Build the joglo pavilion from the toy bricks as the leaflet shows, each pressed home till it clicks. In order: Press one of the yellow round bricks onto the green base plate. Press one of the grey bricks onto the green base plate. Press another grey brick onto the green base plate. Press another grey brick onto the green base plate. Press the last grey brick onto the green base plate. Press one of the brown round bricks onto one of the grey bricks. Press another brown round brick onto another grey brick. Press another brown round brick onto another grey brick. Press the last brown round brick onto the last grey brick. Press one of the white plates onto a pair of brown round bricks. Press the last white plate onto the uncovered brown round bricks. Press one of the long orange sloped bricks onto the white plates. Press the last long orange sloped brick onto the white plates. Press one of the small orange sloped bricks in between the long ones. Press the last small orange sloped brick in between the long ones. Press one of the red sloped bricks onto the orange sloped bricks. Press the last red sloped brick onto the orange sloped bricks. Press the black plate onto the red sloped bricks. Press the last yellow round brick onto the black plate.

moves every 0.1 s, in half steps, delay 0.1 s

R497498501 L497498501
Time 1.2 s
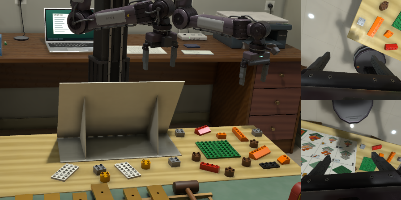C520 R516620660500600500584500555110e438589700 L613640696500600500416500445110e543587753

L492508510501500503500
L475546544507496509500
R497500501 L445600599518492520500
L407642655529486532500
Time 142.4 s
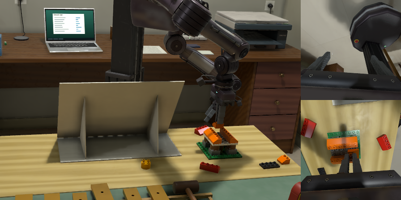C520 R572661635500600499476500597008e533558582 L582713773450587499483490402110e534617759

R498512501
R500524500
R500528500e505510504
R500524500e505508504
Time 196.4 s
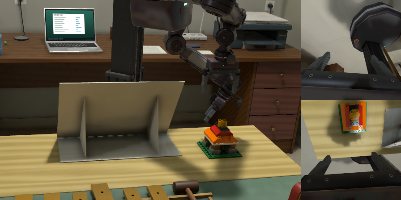C520 R573640658500600500403500475110e553545593 L582713773450587499483490402110e534617759

done
